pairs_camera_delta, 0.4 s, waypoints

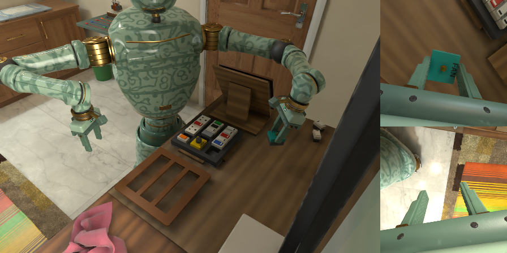R -351 57 922, 1 77 64, -27 62 -74, 57. L 303 28 888, -25 75 62, -1 -64 77, 45. Base. Camera 740, -1 -77 -64

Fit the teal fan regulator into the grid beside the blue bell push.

R: position x=+0 y=+0 z=+0 | L: position x=-83 y=-5 z=+7 rotation rx=+0.5 ry=+35.6 rz=+29.7 grip=-10 | base forward=+0 left=+0 turn_left=+0.0
